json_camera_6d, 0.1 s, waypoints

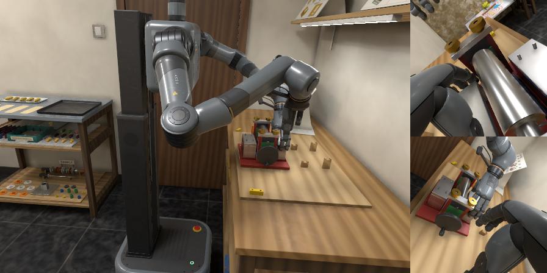R 272 -17 895, -4 93 38, 31 -35 89, 91, tips 17 -8 123, 28 98 125, 6 102 125, -13 40 67. L 307 23 1169, -6 93 37, 4 -36 93, 96, tips 17 19 119, 30 -111 121, 6 -108 125, -18 -108 121. Base. Camera 1283, 4 -93 -37
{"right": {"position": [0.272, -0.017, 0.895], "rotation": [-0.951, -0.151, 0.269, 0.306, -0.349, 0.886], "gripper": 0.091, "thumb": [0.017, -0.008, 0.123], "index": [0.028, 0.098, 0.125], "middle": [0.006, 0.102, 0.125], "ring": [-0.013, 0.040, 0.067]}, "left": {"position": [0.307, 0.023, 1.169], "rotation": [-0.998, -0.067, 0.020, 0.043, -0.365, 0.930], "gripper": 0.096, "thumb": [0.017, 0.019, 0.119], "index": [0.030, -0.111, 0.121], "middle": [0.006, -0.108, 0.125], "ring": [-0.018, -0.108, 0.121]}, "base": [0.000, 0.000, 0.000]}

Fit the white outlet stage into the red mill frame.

{"right": {"position": [0.254, 0.009, 0.896], "rotation": [-0.949, -0.154, 0.273, 0.311, -0.349, 0.884], "gripper": 0.073, "thumb": [0.017, 0.003, 0.124], "index": [0.027, 0.088, 0.125], "middle": [0.006, 0.090, 0.125], "ring": [-0.013, 0.040, 0.067]}, "left": {"position": [0.307, 0.021, 1.168], "rotation": [-0.998, -0.066, 0.020, 0.043, -0.368, 0.929], "gripper": 0.096, "thumb": [0.017, 0.019, 0.119], "index": [0.030, -0.112, 0.120], "middle": [0.006, -0.109, 0.123], "ring": [-0.018, -0.110, 0.120]}, "base": [0.000, 0.000, 0.000]}
